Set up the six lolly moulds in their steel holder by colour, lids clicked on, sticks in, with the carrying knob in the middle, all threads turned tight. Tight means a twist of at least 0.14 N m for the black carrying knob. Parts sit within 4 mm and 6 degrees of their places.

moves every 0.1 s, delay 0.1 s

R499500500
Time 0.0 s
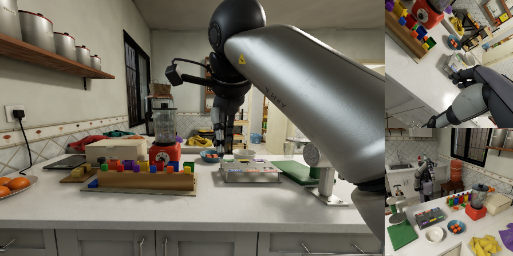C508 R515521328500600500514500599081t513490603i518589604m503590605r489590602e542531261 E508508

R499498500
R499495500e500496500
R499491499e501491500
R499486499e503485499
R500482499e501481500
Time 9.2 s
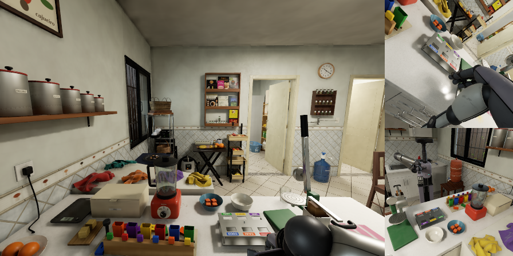C508 R551599330500600500522500598081t513490603i518589604m503590605r489590602e589544245 E508508

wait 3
Ri501500500r500489501
Rm501500500r500467495
Ri502500500m502500500r501448474
Rr502455458
Rr502476458
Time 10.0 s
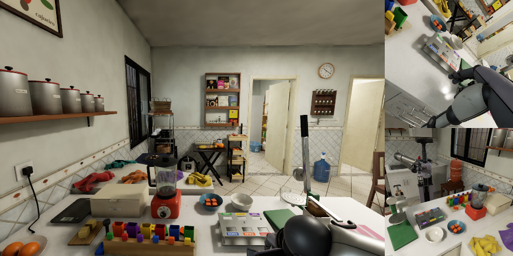C508 R551599330500600500522500598081t513490603i519589604m505590605r490547590e588544245 E508508

Rr501494475
hold
hold
Rr500500499 E493512
E478538
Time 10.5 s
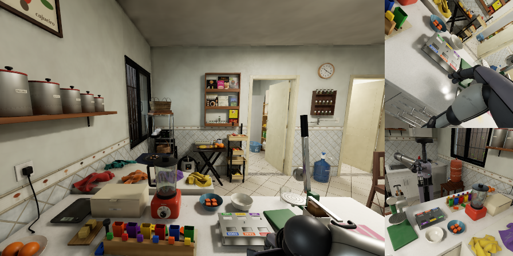C508 R551599330500600500522500598081t513489603i520589604m505590605r492534556e588544245 E508508

E458572
E441603
E431620
E432619
E443599
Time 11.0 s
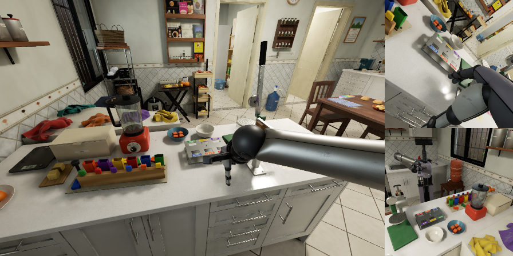C534 R523589340500600500496500600081t513489603i520589604m505590605r492534556e581533267 E494534

E462565
hold
hold
hold
hold
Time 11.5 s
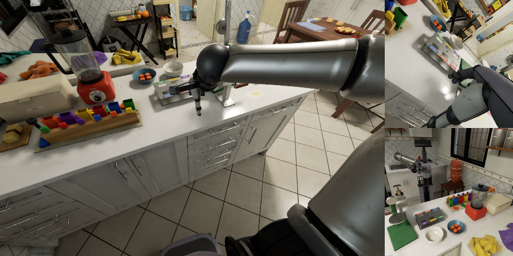C551 R504582344500600500480500598081t513489603i520589604m505590605r492534556e573527283 E484550

hold
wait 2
B504502501
B512508503
B522514506
B532521509
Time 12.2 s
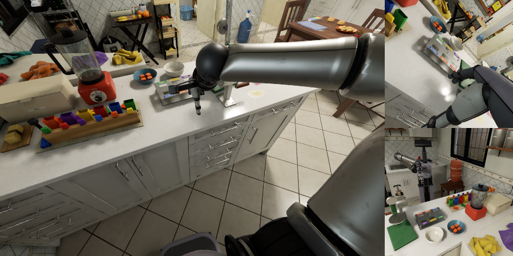C551 R503582345499600500480499598081t513489603i520589604m505590605r492534556e572527283 E484550

B540526511
B546530513
B551533515
B554535515
B555536515
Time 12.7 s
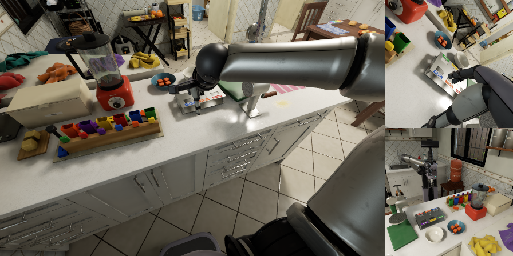C551 R503582344499600500480500598081t513489603i520589604m505590605r492534556e575527280 E484550

B554536515
B552534515
B547530514
B541526512
B533521509
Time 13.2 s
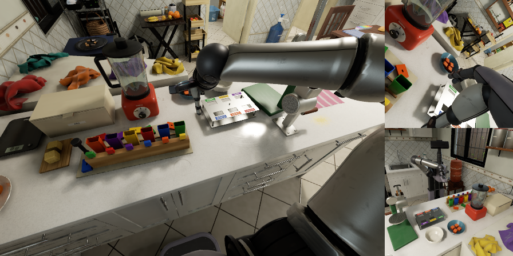C551 R504583344500600500480500598081t513489603i520589604m505590605r492534556e576527280 E484550

B524516506
B514509504
hold
hold
hold
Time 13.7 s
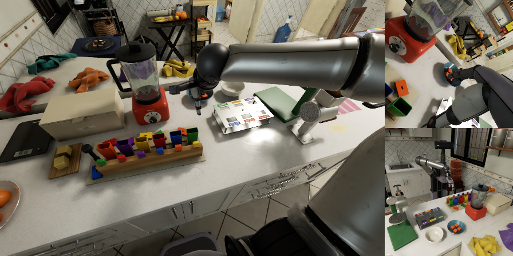C551 R504582344500600500480500598081t513489603i520589604m505590605r492534556e574527282 E484550

hold
hold
hold
hold
hold
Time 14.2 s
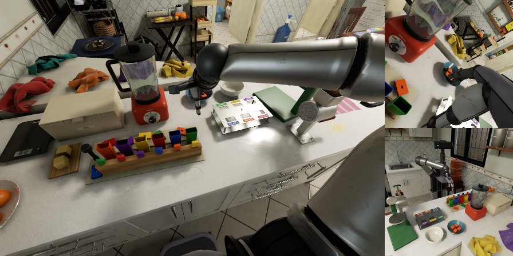C551 R503582344500600500480500598081t513489603i520589604m505590605r492534556e573527283 E484550

R497516498t500505501i500492501m500494500
R494534498t500512501i500485501m500488500
R492546498t500511501m500488500
R492548498500499500500t500513500i500489500m500488500e490507517
R493549498t500512500i500496500m500488500e489509519
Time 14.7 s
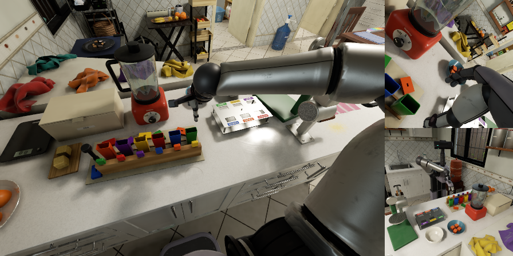C551 R502596344500600500479500598061t513501605i520574605m505577605r492534556e570528287 E484550

R494546497500499500500t500505500i500495500m500495500e488510519
R495531497t500506500i500496500m500495500e490507513
R497514498t500505500i500498500
Rt501517498i500493499m500492498r500500498
Rt500503500i500498500m500498500r500500499
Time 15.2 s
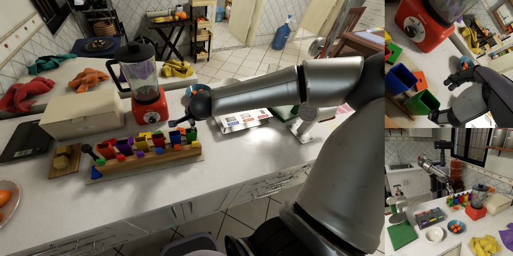C551 R500609343500600500479500598045t513511605i520569605m505569605r492534556e567531292 E484550

R499499499t500498500i500499500r500500501
R499502499r500500501
R498517499
R498532498
R499534498
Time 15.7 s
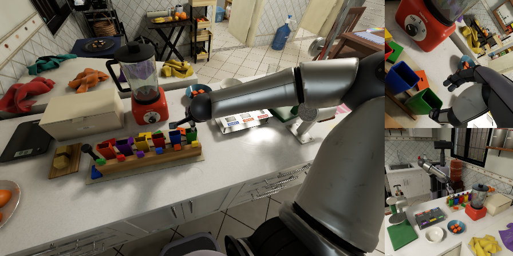C551 R500612343500600500479500598043t513512604i520567605m505567605r492534556e566531293 E484550

R499526499
R499513499
R499505499
hold
hold
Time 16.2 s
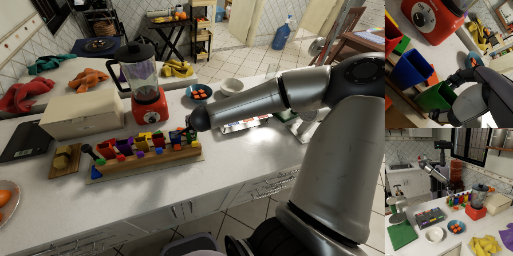C551 R500621343500600500479500598043t513511604i520567605m505567605r492534555e563535297 E484550

Rt500506500i500495500m500495500
hold
Ri500495500m500495500
Rt500504500i500495500m500495500
Rt500504500i500495500m500495500
Rt500504500i500495500m500495500
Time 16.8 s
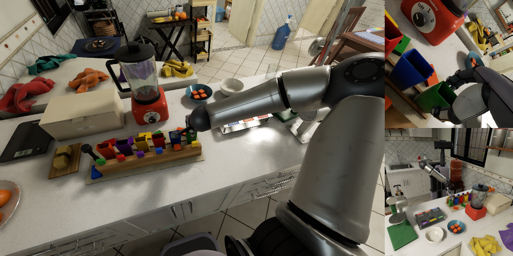C551 R500621343500600500479500598031t513518604i520561605m505561605r492534555e563535297 E484550

Rt500504500i500495500m500495500
Rt500504500i500495500m500495500
Rt500504500i500495500m500495500
Rt500503499i500499499m500499499
Rt500510497i500496498m500497498r500500499
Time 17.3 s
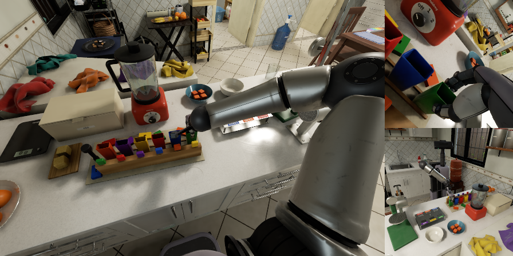C551 R500621343500600500479500598022t513520605i520555606m505555606r492534555e563535297 E484550

Rt501516495i499494498m500494497r500500497
R500488500500499499500t501517495i499492498m500492497
R501466501e509488485
R508452509i499491498m499491497r500500498
R519455520500499500500r500500498
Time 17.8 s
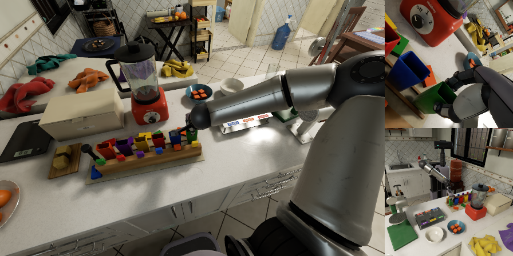C551 R500617343500600500478500598020t513523604i520555605m506555605r492534553e565533295 E484550

R530469532r500500498
R538485541500498500500
R542495545500498500500t502516495m500492497r500500498e521520501
R543500546500497500500e519523504
R544500546e514523507
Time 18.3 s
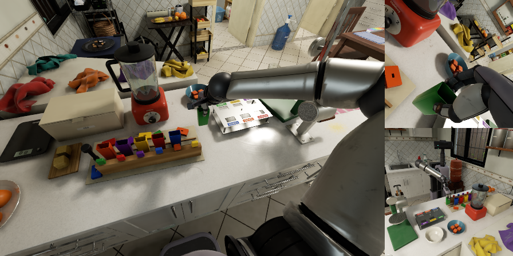C551 R513604358500600500476500597020t513522604i520555605m505555605r492534550e574534290 E484550

R544500546501497499500r500501498e509521509
R543500546e505522511
R543500546501497499500
R535500537
R521499522r500501499
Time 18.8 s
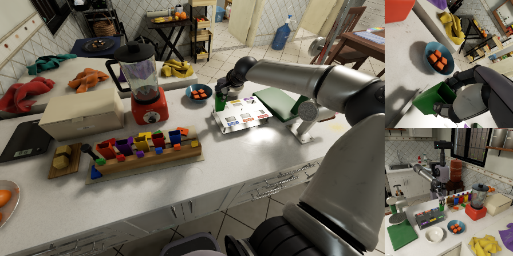C551 R533604379500600499472501596020t513522604i520555605m505555605r492535548e578545294 E484550

hold
R500498500
hold
hold
R499510500501500501500
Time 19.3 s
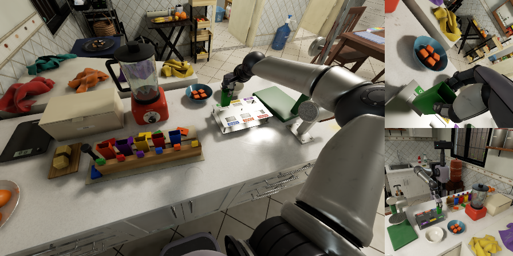C551 R539604385500600500471500596020t513522604i520555605m505555605r492536547e578547296 E484550

R499521501501499502500
R499532500
R499535500
R499532499
R499524499
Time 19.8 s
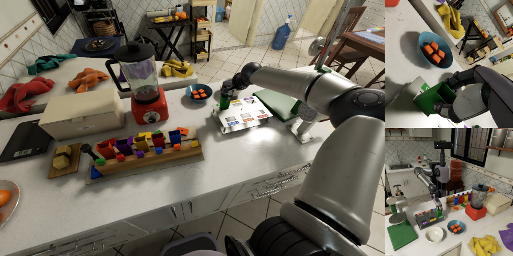C551 R539614385499600501470499596020t513522604i520555605m505555605r492536547e577550298 E484550

R499514499
hold
hold
hold
R499497499t501508499i499496499m500496499
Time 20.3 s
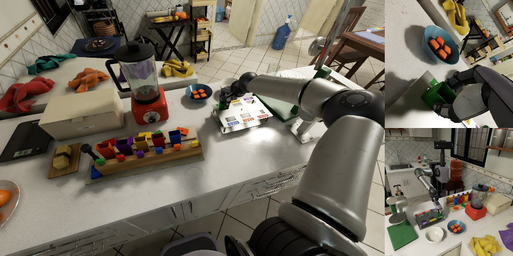C551 R539621385499600501470499596020t513522604i520555605m505555605r492536547e576552299 E484550

R500496499t499500500i500499500m500499500
R499494499t500499500i500502500m500502500
R499489498t500498500i500503500m500503500
R497471497t500497500i500504500m500504500e505494494
R493455493t500492500i500509500m500508500r500499502
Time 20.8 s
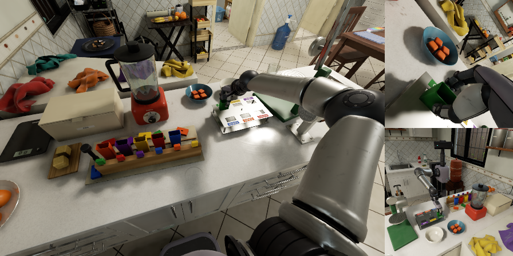C551 R539619385499600501470499596025t513520604i520557606m505557605r492536547e577551299 E484550

R480456482500501500500t500491500i500510500m500510500r500499504
R466470470t500493500r500498505
R455487462500502500500r500499505e494476490
R450497459500502500500t500499500r500499505e489477493
R449503458499502499500e484477496
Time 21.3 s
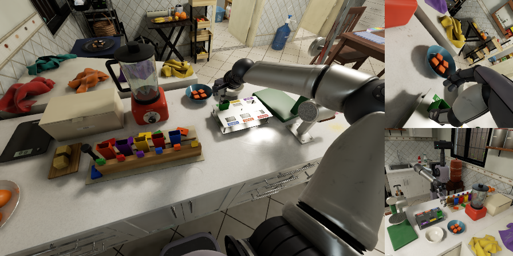C551 R526605375499600501472499596044t513511604i520567606m505568605r492534552e577543294 E484550

R449504457499502499500e479477499
R449504457499502500500e475478500
R449504457500502500500e472480501
R449504457500502500500e469482502
R449504457500502500500e465484503
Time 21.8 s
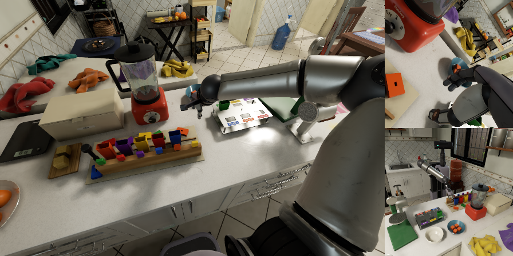C551 R504607356500600501475499597044t513511604i520568606m505568605r492533555e567533293 E484550

R449504457499503500500e462485503
R452504460e461487503
R466503472e472492502
hold
R496500496
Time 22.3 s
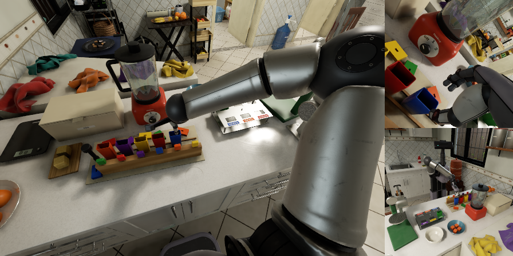C551 R485609340500600500478500597044t513511604i520568606m505568605r492533555e552526294 E484550

hold
hold
R498517499
R498533500
R498537500
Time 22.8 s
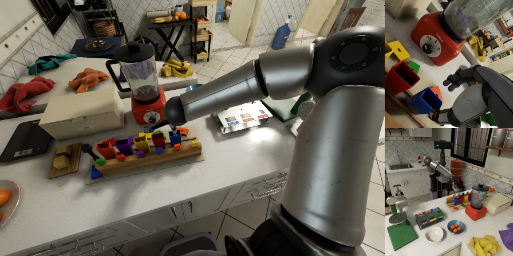C551 R484614340500600500478500598044t513511604i520568606m505568605r492533555e548528297 E484550

R499526500
R500513499
R500505499
hold
hold
